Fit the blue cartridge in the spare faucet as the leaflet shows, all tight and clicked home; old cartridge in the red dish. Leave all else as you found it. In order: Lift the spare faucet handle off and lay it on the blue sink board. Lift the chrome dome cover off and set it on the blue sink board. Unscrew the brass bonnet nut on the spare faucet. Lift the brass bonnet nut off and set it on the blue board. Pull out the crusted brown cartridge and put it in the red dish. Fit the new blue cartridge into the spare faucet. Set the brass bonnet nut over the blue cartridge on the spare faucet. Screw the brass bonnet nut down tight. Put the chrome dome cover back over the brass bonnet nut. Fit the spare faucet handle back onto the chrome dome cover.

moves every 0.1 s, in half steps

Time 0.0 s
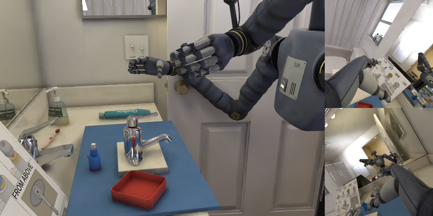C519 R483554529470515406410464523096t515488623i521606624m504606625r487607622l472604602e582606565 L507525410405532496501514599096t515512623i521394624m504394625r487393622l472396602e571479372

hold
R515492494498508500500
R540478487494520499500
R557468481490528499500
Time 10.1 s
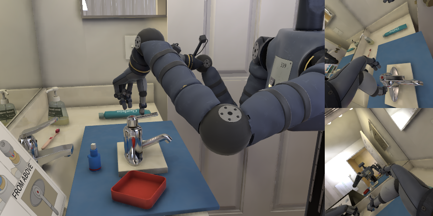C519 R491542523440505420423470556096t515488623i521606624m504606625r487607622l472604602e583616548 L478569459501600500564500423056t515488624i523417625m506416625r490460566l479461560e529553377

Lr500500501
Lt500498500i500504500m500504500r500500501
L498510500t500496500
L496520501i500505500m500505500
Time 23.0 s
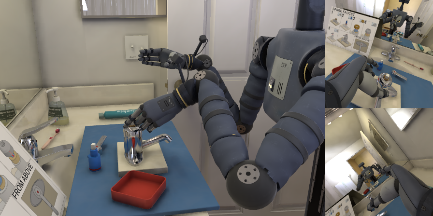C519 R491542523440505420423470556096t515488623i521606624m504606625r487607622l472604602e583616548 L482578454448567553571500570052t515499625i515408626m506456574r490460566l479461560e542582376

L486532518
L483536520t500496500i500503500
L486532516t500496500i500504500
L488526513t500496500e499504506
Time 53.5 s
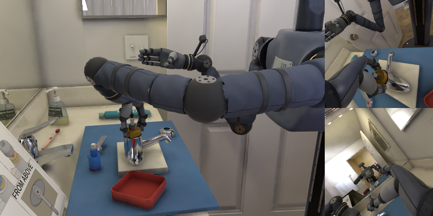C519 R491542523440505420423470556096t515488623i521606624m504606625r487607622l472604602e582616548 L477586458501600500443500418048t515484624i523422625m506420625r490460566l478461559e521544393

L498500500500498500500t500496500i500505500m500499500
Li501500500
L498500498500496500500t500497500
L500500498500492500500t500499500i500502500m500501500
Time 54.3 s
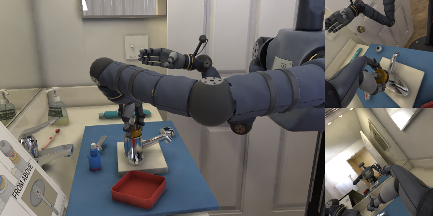C519 R491542523440505420423470556096t515488623i521606624m504606625r487607622l472604602e582616548 L477586458501600499468500405042t515479624i525424626m507421625r490460563l479461557e523543387

L498500498500406502500t501485497i498509499r500500497l501500498
L498500498500402500500i498510498l501500498e532470427
L496500498500408500500m499508498r500500497l500500498
L496500498500414502500l500500498
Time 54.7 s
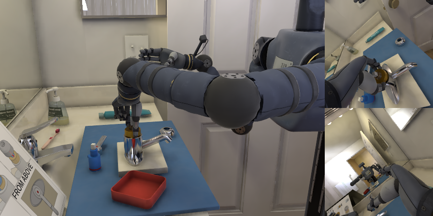C519 R491542523440505420423470556096t515488623i521606624m504606625r487607622l472604602e582616548 L477586458501600499536499407042t516479624i525423625m506421625r490460560l479461554e529538373

L497500496500418502500r500499497l500500498e512450481
L495500495500422500500e507444495
L495500495498422500500t499486497l500499498
L495500493498420502500
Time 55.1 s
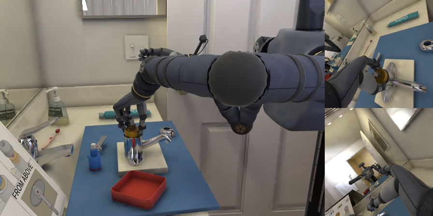C519 R491542524440505420423470556096t515488623i521606624m504606625r487607622l472604602e583616548 L477586459502600500581499442042t517479624i525423625m506421625r490459557l479460552e531528371

L495500493498416502500m501507499r499499499
L495500493498406502500e477478550
L495500491496394499500t498486497l500499499
L495500491496388499500m500506499r500499499
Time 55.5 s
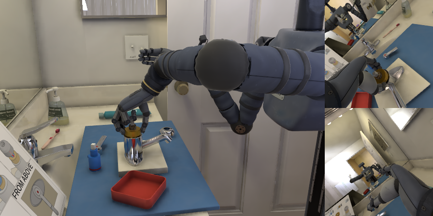C519 R491542524440505420423470556096t515488623i521606624m504606625r487607622l472604602e583616548 L477586459502600501600498509042t517480624i525424625m507422625r490458557l478459551e526525381

L495500491496388501500e470492595
L497500490496388501500e473502599
L499500490496388499500e480510594
L501500492496388498500t497484497i498508499m500503499r500499500e487496599
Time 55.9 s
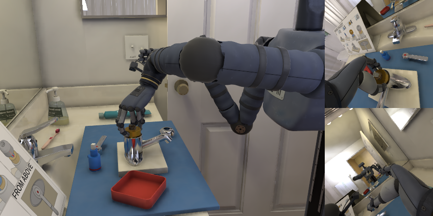C519 R491542524440505420423470556096t515488623i521606624m504606625r487607622l472604602e583616548 L476586459500600502561498579042t517482624i525425625m507424625r490458556l478459551e520525401

L501500492494388497500e499470601
L501500492496388499500e500488591
L501498492496396499500e499524568
L503498492498436498500
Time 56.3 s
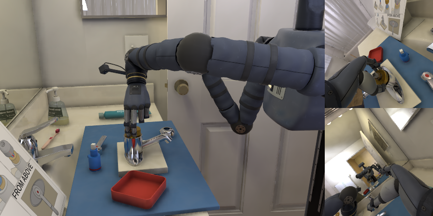C519 R491543524440505420423470556096t515488623i521606624m504606625r487607622l472604602e583616548 L476586459500600501489499599042t514482624i524426625m507424624r490457556l478459551e519524419

L505500493498476498500
Lt502482497i499506499m500502500
hold
L502500498500500500500
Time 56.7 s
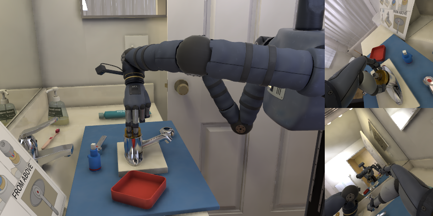C519 R491542524440505420423470556096t515488623i521606624m504606625r487607622l472604602e583616548 L476586459500600501485499599043t514483624i524426625m507424625r490457556l478459551e519526421

hold
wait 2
L500500498500500500500
hold
Lt502482496
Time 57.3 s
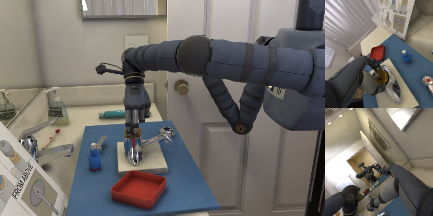C519 R491542523440505420423470556096t515488623i521606624m504606625r487607622l472604602e583616548 L476586459499600502485498599042t514482624i524425625m507423625r490457556l478459551e519526421

hold
Lt502484497
L502500496498502498500t501492499i499503500m500502500
L505500493496504498500t500501500i500501500m500501500
L505500491496510498500t500502500i500499500m500498500
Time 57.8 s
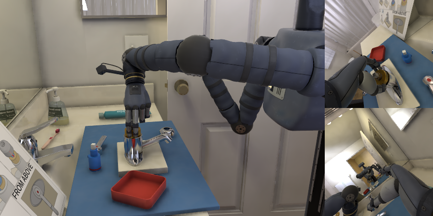C519 R491542523440505420423470556096t515488623i521606624m504606625r487607622l472604602e583616548 L476586458500600500487500599045t514484624i524425625m507424625r490457556l478459551e519526421

L503500492498516498500t499502500i500497500m500496500
L502498496500540498500t499501500i500495500m500495500e503474480
L500498498500574498500t500504500i500493500m500495500r500501502l500501501e507452463
L500498498500596500500m500497500r500503504l500501503
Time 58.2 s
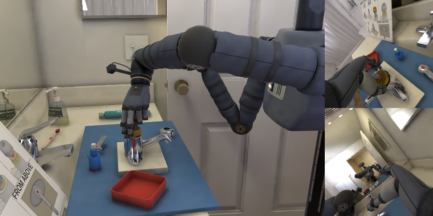C519 R491542523440505420423470556096t515488623i521606624m504606625r487607622l472604602e583616548 L476586458501600500527500596055t514489625i524419625m507418625r490458557l478459551e520520416

L502498498500600500500r500502507l501502507
L502500498500600500500t501500500i499499500
L500500500500600500500r500500504l500500503
L500498500502600500500r500500502l500500502e520488412
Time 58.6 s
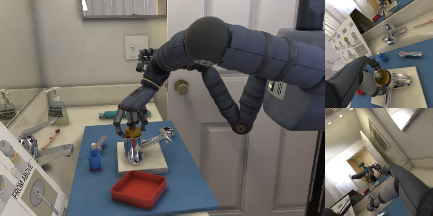C519 R491542523440505420423470556096t515488623i521606624m504606625r487607622l472604602e583616548 L476586458501600499586500551058t515490624i524417625m507417625r490459564l478461557e523515400

L500498500502600498500r500500502l500500502
L500500498500602498500e525504413
L500500500502602500500
L500498500502594500500
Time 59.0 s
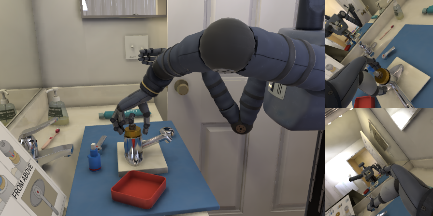C519 R491542523440505420423470556096t515488623i521606624m504606625r487607622l472604602e583616548 L477586458501600499597499478057t515490624i523417625m507417625r490459565l478461559e528516381

L498500498502586500500e521518448
L498500500502580498500
L498500500502574498500
L496500499502570498500
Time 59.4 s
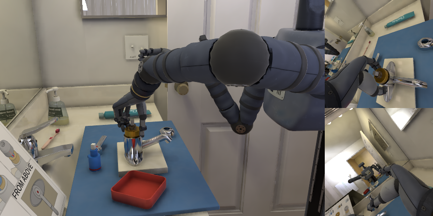C519 R491542523440505420423470556096t515488623i521606624m504606625r487607622l472604602e583616548 L477586458501600499569499427057t515490624i523417625m507417625r490459565l478461559e531520373

L498500500502570498500e495558489
L498498500502576500500e490588497
Re502500500 L498500500502580500500e484604516
L500502498500588500500
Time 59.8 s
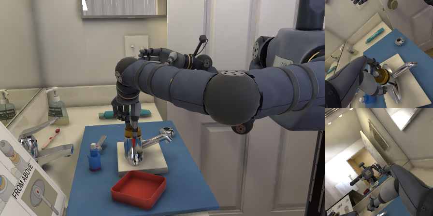C519 R491542523440506420423470556096t515488623i521606624m504606625r487607622l472604602e583616548 L477586458501600500518500402057t515490624i523417625m507417625r490459565l478461559e529537373

L500504498500596500500
L500500502500600500500
L500500502500600500500
L500498502500572500500
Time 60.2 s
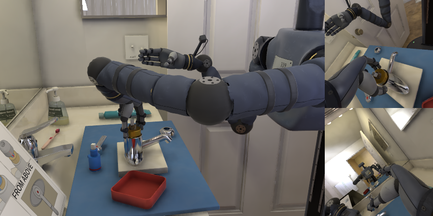C519 R491542523440505420423470556096t515488623i521606624m504606625r487607622l472604602e583616548 L477586458501600500449501414058t515490624i523417625m507417625r490459565l478461559e522543389

L502500500500532500500
hold
L500500498
hold
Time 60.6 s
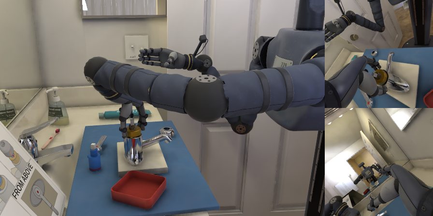C519 R491542523440505420423470556096t515488623i521606624m504606625r487607622l472604602e583616548 L477586458501600500443501418058t515490624i523417625m507417625r490459565l478461559e521543393

Lt500498500i500502500m500501500
Lt500495500i500505500m500505500
hold
Lt500495500i500505500m500505500
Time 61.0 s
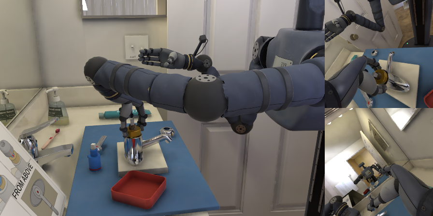C519 R491542523440505420423470556096t515488623i521606624m504606625r487607622l472604602e583616548 L477586458501600500443500418050t515485625i523421625m507420625r490459565l478461559e521543393

L500500498500498500500t500496500i500505500m500499500
L500500498t500496500i500502500m500499500
L500500498500496500500t500496500i500499500
L500500498500494500500t500496500
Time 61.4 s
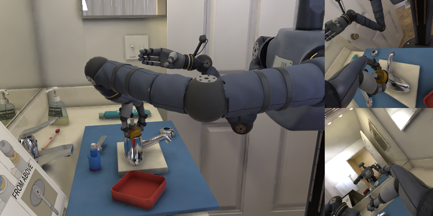C519 R491542523440505420423470556096t515488623i521606624m504606625r487607622l472604602e583616548 L477586458501600500445500416046t515481625i524422626m507419625r490459565l478461559e521543393

L500500498500492500500t500496500
L500500500500482500500t500496500
L500500500500468500500t500497499i500503499m500503499
L500500500500440500500t501491498i500506499m500506499r500500498l501500498e520498440
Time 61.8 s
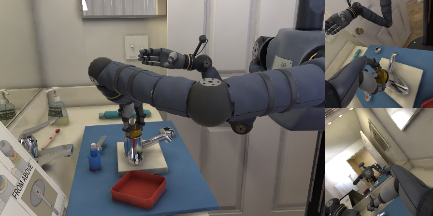C519 R491542523440505420423470556096t515488623i521606624m504606625r487607622l472604602e583616548 L477586458501600500462500407044t515479624i524422625m507419625r490459565l478461559e523544388

L500500500498412500500t501485497i499509499m500508499r500500497
L498498498500402502500l501500497e535480420
L498498498500406502500i499509499m499508499r500500497e531460435
L498498498500412502500r500500497l501500498
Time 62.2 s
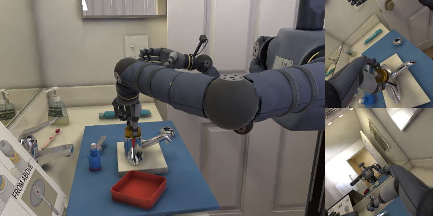C519 R491542523440505420423469556096t515488623i521606624m504606625r487607622l472604602e583616548 L477586458501600499530499405042t516478624i524422625m507420625r490459562l479461556e529539373

L496498498500418502500m499509498l500500498
L496498498500422502500i498510499r500500497l500500498e509446489
L497498496500422500500
L495498495500420500500r500499497l500499498
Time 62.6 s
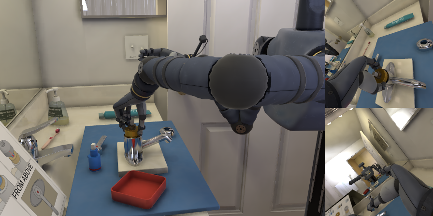C519 R491542523440505420423470556096t515488623i521606624m504606625r487607622l472604602e583616548 L477586459502600500578499437042t517478624i524422625m506420625r490459559l479461554e531529370

L495500493498418502500e488472527
L495500493496410501500
L495500493496398499500t498486497m500507499r499499498l500499499
L495498491498390502500e467486581
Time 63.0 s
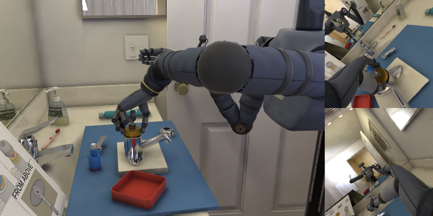C519 R491542524440505420423470556096t515488623i521606624m504606625r487607622l472604602e583616548 L477586459502600501600498501042t518479625i524422626m506421625r490458557l478459552e527525380

L495500491496388501500e468488593
L497498492496388501500e471498599
L497498492496388499500t497484496i499508499m500503499r500499499l500499499e478506596
L497500492496388499500e483506597
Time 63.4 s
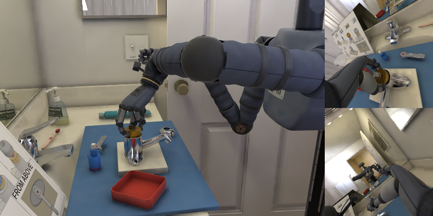C519 R491542524440505420423470556096t515488623i521606624m504606625r487607622l472604602e583616548 L477586459501600501567499574042t516481625i524424625m506424625r490458556l478458551e521525399

L499500492496388499500e493482600
L501500492496388499500e502472597
L499496492496388499500e500512579
L499496492498418500500t504482497i499505499m500501500e495530552
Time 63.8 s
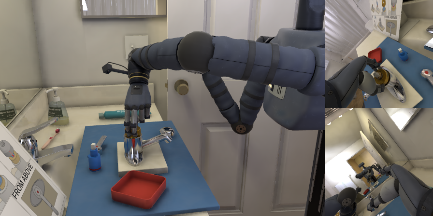C519 R491542524440505420423470556096t515488623i521606624m504606625r487607622l472604602e583616548 L477586459500600500494500600042t511482624i524425625m506425624r490457555l478458551e520524418

L499498492498462498500t506482497
Lt507482497
hold
L500500498500500500500i498505499
